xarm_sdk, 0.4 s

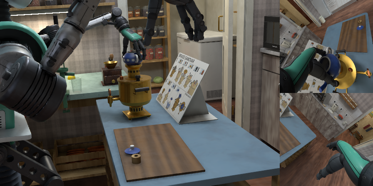R 366 -470 467, 1 0 -100, 100 1 1, 96, tips 15 -12 123, 21 106 124, 4 106 125, -13 107 122, -28 104 102. L 614 346 299, 1 2 -100, -43 90 1, 96, tips 15 12 123, 24 -103 125, 6 -105 125, -10 -40 65, -21 -39 59. Base. Camera -4 -1128 546, 39 88 -26, 91 -41 -5
right.set_servo_cartesian([366.1, -470.1, 467.5, 179.7, -0.1, 90.5])
right.set_gripper_position(850)
right.move_thumb(14.9, -12.0, 123.1)
right.move_index(21.1, 105.6, 124.2)
right.move_middle(3.9, 106.3, 125.3)
right.move_ring(-12.6, 106.7, 121.6)
right.move_little(-28.2, 104.3, 102.2)
left.set_servo_cartesian([614.2, 345.6, 298.5, 179.5, 1.0, -154.3])
left.set_gripper_position(850)
left.move_thumb(15.0, 11.7, 123.1)
left.move_index(23.7, -103.2, 125.2)
left.move_middle(6.2, -105.3, 125.4)
left.move_ring(-9.8, -39.8, 64.7)
left.move_little(-21.2, -39.1, 58.6)
base.move(0.0, 0.0, 0.0)

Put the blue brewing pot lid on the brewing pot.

right.set_servo_cartesian([366.0, -470.1, 467.5, 179.7, -0.1, 90.5])
left.set_servo_cartesian([614.0, 345.0, 313.6, 179.5, 1.0, -154.3])
left.move_thumb(15.0, 8.9, 124.1)
left.move_index(23.8, -103.1, 125.1)
left.move_middle(6.1, -104.0, 125.4)
left.move_ring(-9.8, -40.1, 65.6)
left.move_little(-20.8, -38.9, 59.1)
base.move(0.0, 0.1, 0.0)
